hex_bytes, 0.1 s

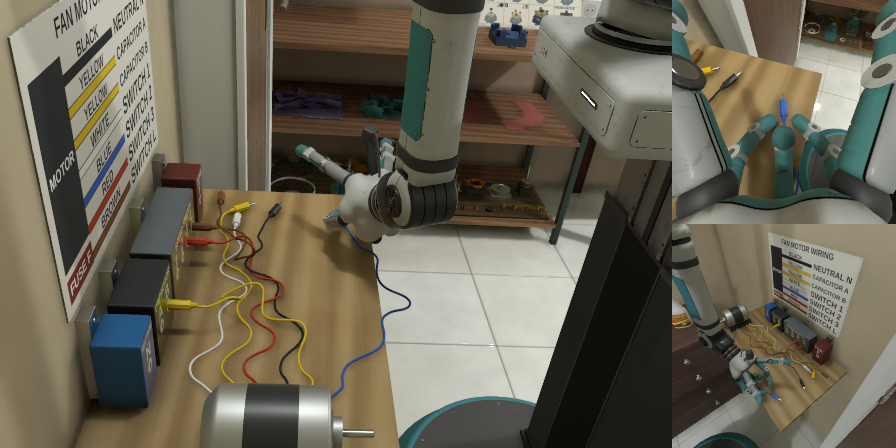R 56 511 856, -28 56 78, 70 67 -23, 89, tips 0 -119 127, 112 -36 129, 11 15 147, 12 -17 93, -17 -6 146. Base. Camera 556, 4 53 85, 100 -7 0

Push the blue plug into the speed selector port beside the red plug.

8068078068008008006FA800800800800800800800800800800800800800800800800800800
